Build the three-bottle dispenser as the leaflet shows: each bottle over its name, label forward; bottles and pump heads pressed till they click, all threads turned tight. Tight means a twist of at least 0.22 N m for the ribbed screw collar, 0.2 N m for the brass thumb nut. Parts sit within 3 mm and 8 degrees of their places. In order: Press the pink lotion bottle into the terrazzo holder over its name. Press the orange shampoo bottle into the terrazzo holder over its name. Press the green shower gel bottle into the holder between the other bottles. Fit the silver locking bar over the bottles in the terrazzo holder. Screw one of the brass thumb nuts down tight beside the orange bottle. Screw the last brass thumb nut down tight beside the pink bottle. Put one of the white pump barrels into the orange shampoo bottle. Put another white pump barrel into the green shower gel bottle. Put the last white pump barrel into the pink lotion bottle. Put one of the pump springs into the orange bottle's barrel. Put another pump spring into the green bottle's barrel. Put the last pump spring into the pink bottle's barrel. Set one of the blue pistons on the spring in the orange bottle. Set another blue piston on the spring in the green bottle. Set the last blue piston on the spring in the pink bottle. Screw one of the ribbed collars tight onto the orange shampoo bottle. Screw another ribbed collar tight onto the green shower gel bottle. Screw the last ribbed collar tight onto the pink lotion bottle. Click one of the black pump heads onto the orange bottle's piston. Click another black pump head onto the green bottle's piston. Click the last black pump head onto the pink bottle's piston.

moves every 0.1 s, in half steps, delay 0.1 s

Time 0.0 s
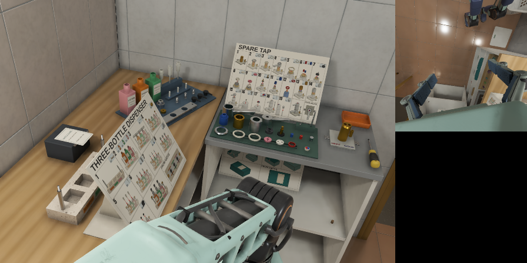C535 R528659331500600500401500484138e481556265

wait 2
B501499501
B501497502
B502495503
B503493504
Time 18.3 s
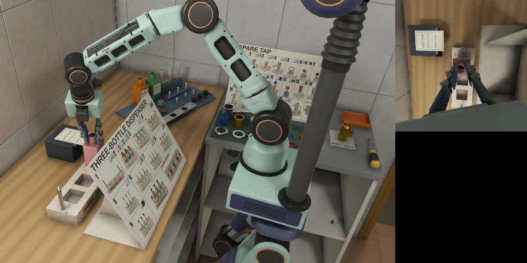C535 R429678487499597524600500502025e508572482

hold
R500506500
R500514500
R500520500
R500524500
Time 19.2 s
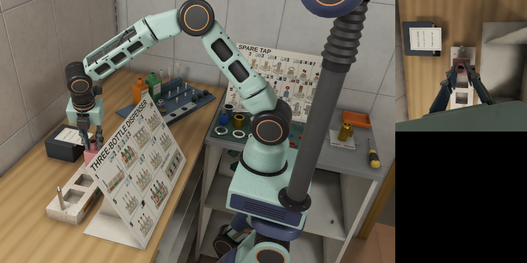C535 R429685487499597524600500502025e506575482

R501530502500500500500
R501532502
R500532500
hold
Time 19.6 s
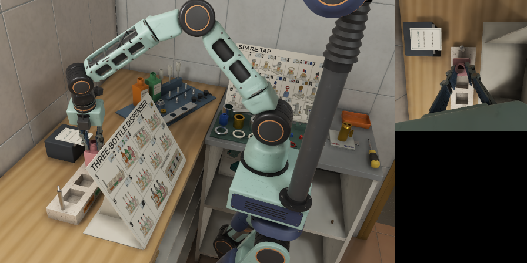C535 R429685486498597525600501502025e505575482

R501528502
R499522503
R499512503
R500504500
R500498500
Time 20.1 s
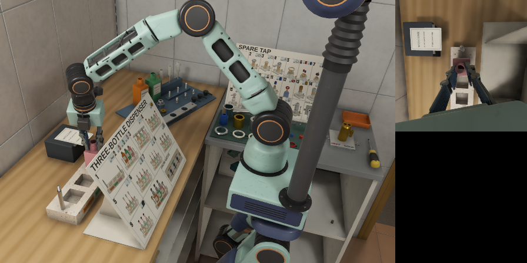C535 R429685487498597525600501502025e506575482

R499494503
R499492503
hold
hold
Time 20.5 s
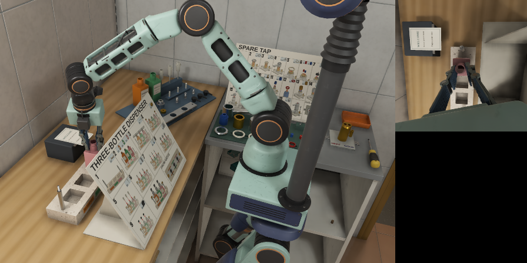C535 R429685487499597524600501502025e506574482

R500494500
R500498500500500500511
hold
hold
hold
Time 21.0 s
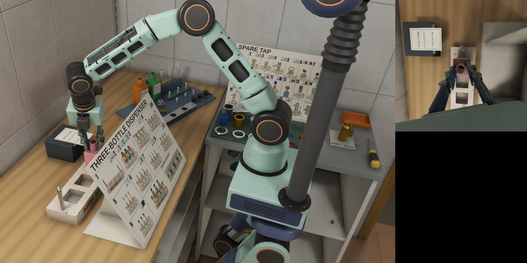C535 R429685487499597524600501502036e506574482

hold
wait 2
R500486500
R502472504
R502460514500502500500
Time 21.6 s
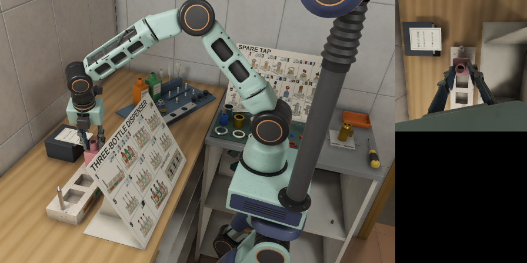C535 R429684487499597524600500502036e506574482

R504460531502504499500
R511470563502508499500
R518486592502512499500
R520494613502514499500e515500541
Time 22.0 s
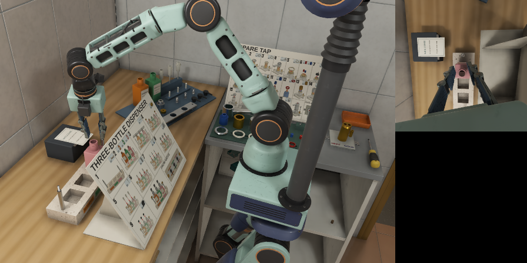C535 R430676494500597525600500499036e510571484

R522494623504516500500e514502544
R524494627504516500500
R523494625504516498503
R523492625504516498500
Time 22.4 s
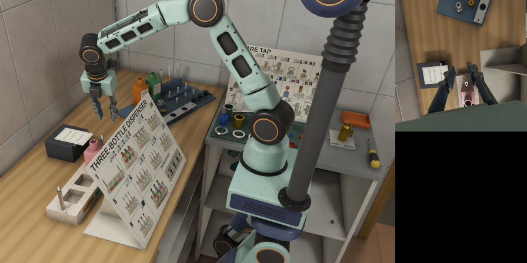C535 R435674520503596527599500487036e513572493

R524494627504516498500
R525492624504516500500
R524494627504516500500
R524492627504516500500
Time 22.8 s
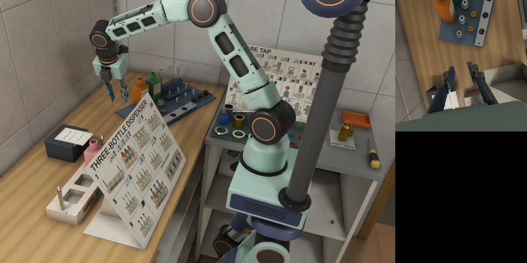C535 R441673551508596528596500474039e514577504

R524494627504518498500
R525494624504516498500
R522494623504516500500
R522494619504516500500
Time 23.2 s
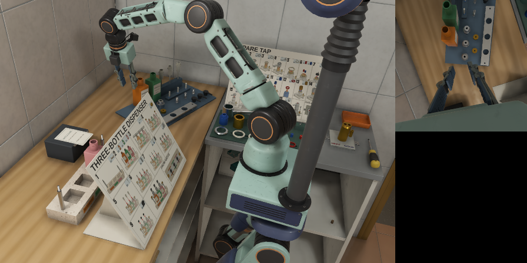C535 R446671575512595528593499463039e512584513

R519496607504514498503
R516498589506510498500
R513504571504508498500
R508514544504506500500
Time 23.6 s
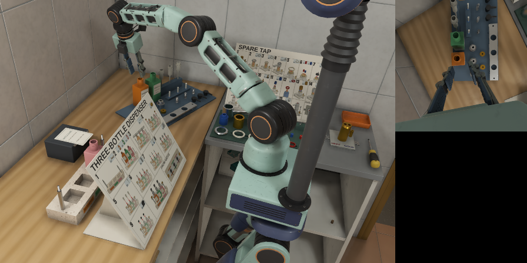C535 R450670598516594529589499453042e508599523

R504522524
R500518511
R499512503
R500506500500500500500
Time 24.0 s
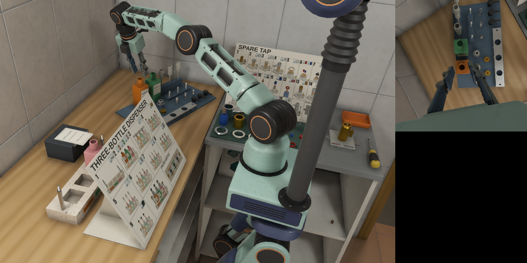C535 R452674605517594530587500451042e506607526

hold
hold
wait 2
R497510499
R497522499
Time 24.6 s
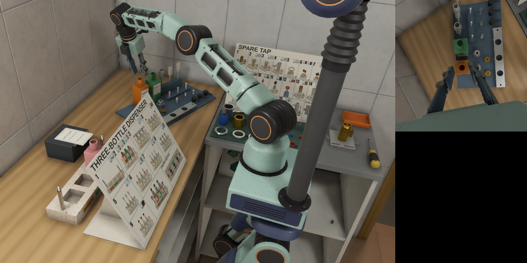C535 R452675605517594530587500451042e506607526

R499536498
R499542498
R499538498
R500528500
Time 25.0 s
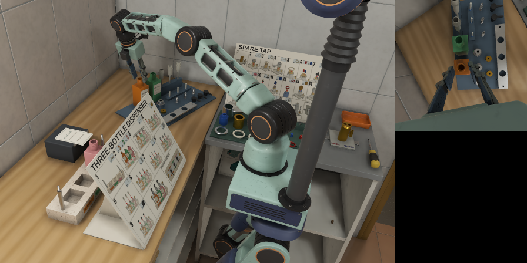C535 R451682605517594530587500451042e506608527

R500516500
R500510500
hold
hold
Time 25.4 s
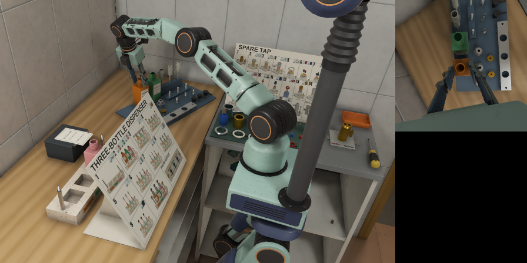C535 R451686605517594530587500451042e506608527

R500500500500500500475
hold
hold
hold
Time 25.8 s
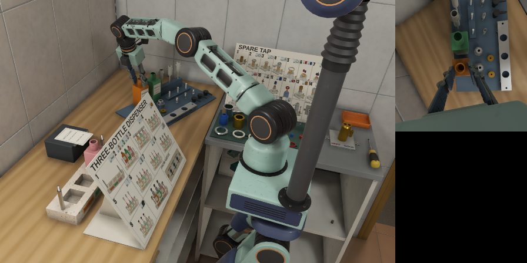C535 R451686605517594530587500451034e506608527

hold
hold
R498500501
R498488501
